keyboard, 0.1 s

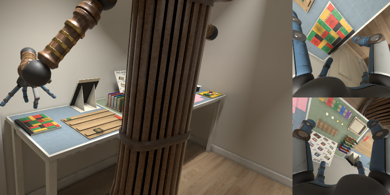R 75 223 1824, 0 100 0, -83 0 -56, 195, tips 0 -110 179, 109 0 179, 0 109 179, -109 0 179. L -630 495 1255, 0 100 0, 74 0 -67, 99, tips 0 59 179, 143 0 160, 0 -60 179, -146 0 157. Base. Camera 1470, 3 29 96, 99 -11 0

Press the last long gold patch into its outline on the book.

L> a1 r2
